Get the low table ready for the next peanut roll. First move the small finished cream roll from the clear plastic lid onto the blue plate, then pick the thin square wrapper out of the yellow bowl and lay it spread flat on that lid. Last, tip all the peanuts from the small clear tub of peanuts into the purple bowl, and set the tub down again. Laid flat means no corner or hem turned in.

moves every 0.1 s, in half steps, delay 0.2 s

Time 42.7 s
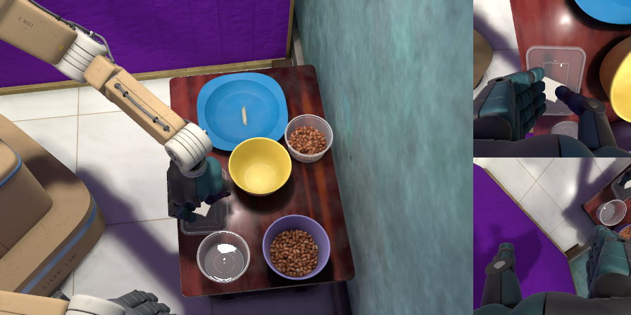C564 R452750282500600500563500577156t500404681i543593684m514593684r486593684l457593684e375711300 L472821382501600500600499509023t500520680i543472683m514472683r486472683l457472683e410749437

Li500488500m500488500r500488500l500488500
hold
Li500491500m500491500r500491500l500491500
Li500491501m500491501r500491501l500491501
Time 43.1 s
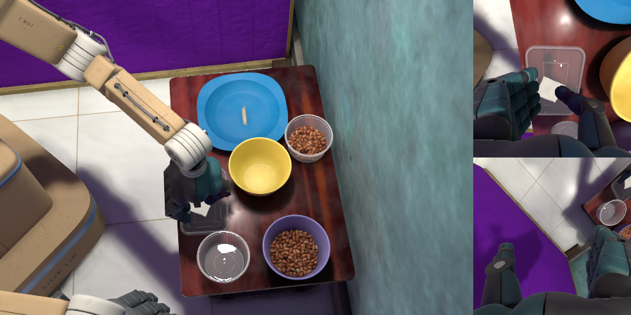C564 R452750282500600500563500577156t500404681i543593684m514593684r486593684l457593684e375711300 L472821382501600500600499509035t500520680i543459683m514459683r486459683l457459683e410749437

Li500492501m500492501r500492501l500492501
Li500496501m500496501r500496501l500496501
Li500501501m500501501r500501501l500501501
Li500507500m500507500r500507500l500507500
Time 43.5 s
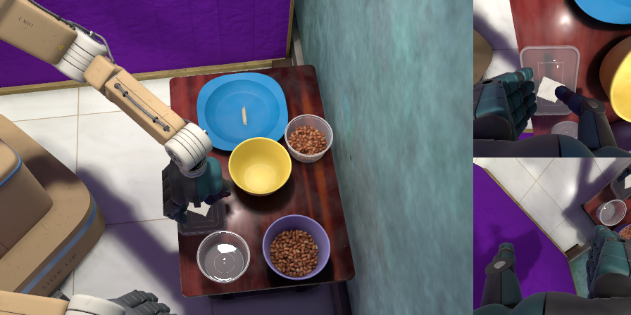C564 R452750282500600500563500577156t500404681i543593684m514593684r486593684l457593684e375711300 L472820382501600500600499509044t500520680i543451684m514451684r486451684l457451684e410749437

Lt500504500i500516499m500516499r500516499l500516499
L498492502t500527500i500511499m500511499r500511499l500511499
L498480502t500538499i500501499m500501499r500501499l500501499
L496454501t500536499i500488500m500488500r500488500l500488500
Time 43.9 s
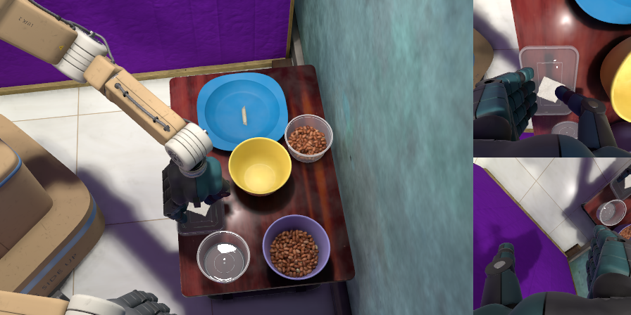C564 R452750282500600500563500577156t500404681i543593684m514593684r486593684l457593684e375711300 L472820382501600500600499509036t500521680i543460684m514460684r486460684l457460684e410749437

L492426499t500525499i500482500m500482500r500482500l500482500
L492410499t500518500i500480500m500480500r500480500l500480500
L492402500t500517500i500481500m500481500r500481500l500481500
L498418502502484500500t500518500i500481500m500481500r500481500l500481500
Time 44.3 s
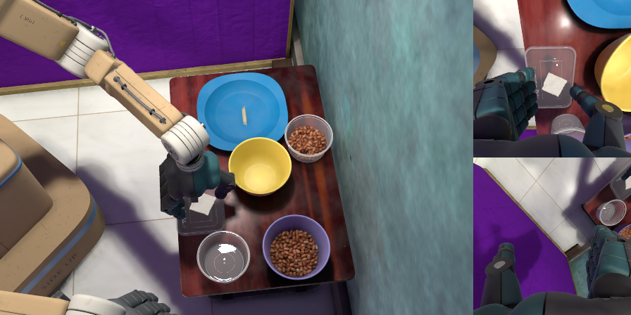C564 R452750282500600500563500577156t500404681i543593684m514593684r486593684l457593684e375711300 L471809382501600500600499509082t500556680i543449684m514449684r486449684l457449684e413746441

L509450504504462501500t500515500i500486500m500486500r500486500l500486500
L521472510507438503500
L531478520509418506500
L538480524509408508500
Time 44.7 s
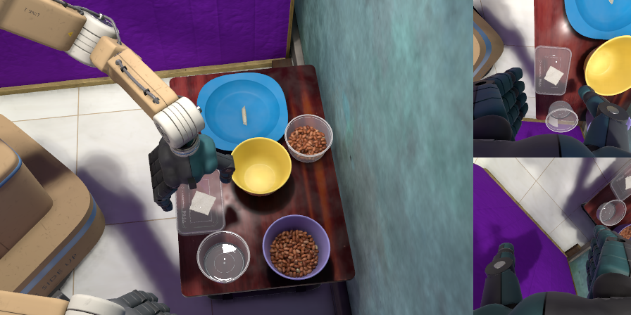C564 R452750282500600500563500577156t500404681i543593684m514593684r486593684l457593684e375711300 L472795383501600502596498529120t500573681i543428684m514428684r486428684l457428684e419742443

R496496501 L538484525507406507500
L538486525507406507500
L540488528504406509500
L540488528502406511500
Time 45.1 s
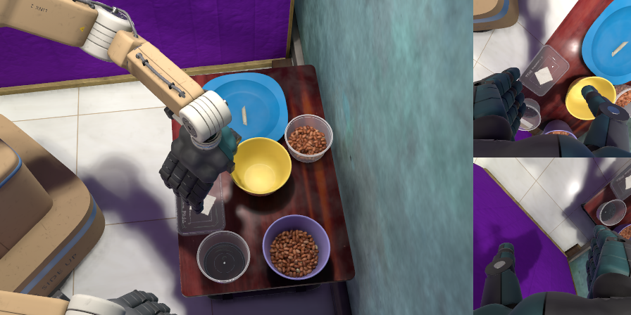C564 R452750282500600500563500577156t500404681i543593684m514593684r486593684l457593684e375711300 L480792388492599506554499584125t500577681i543426684m514426684r486426684l457426684e429735443

L537490529500408510500
L540490528498408510500
L537492529496406509500
L537494529495406507500
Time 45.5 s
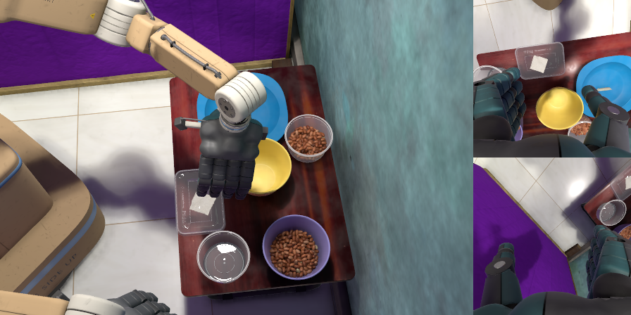C564 R452750282500600500563500577156t500404681i543593684m514593684r486593684l457593684e375711300 L489791395481598498484500599125t500577681i543426684m514426684r486426684l457426684e436726448

L535494531495408507500
L535494531493408507500
L535496529489406504500
L535496529489406502500
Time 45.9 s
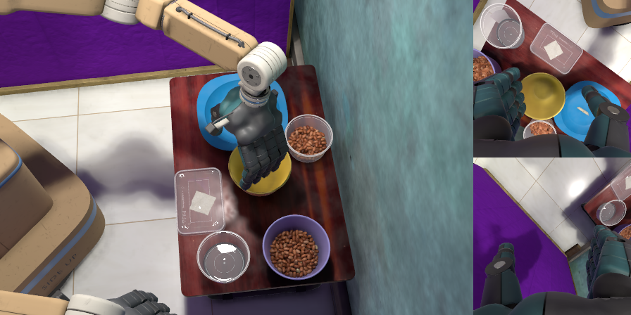C564 R452750282500600501563500577156t500404681i543593684m514593684r486593684l457593684e375711300 L498790401483596480423499563125t500577681i543426684m514426684r486426684l457426684e437719457

L533496529489406502500
L533498529488408498500
L534498527489408496500
L532498524489408494500
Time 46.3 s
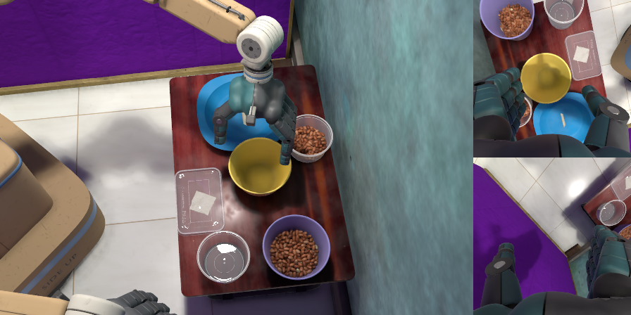C564 R452750282500600501563500577156t500404681i543593684m514593684r486593684l457593684e375711300 L506790407501594466400499495125t500577681i543426684m514426684r486426684l457426684e432713469

L530498524489408494500
L528500522491412492500
L531500518494414491500
L532502516494412489500
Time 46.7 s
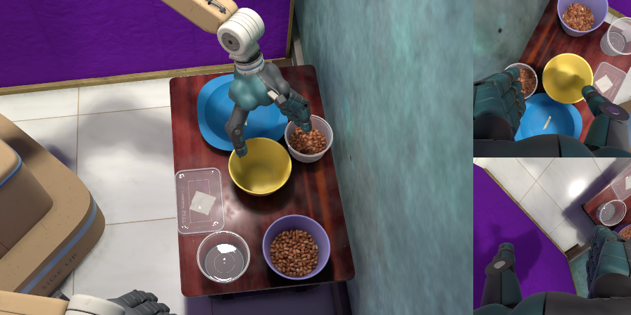C564 R452750282500600501563500577156t500404681i543593684m514593684r486593684l457593684e375711300 L514791413528591470427500431125t500577681i543426684m514426684r486426684l457426684e427711476

L534502517496408489500
L537502517498420489500
L539504518501456494500
L534508517500486498500
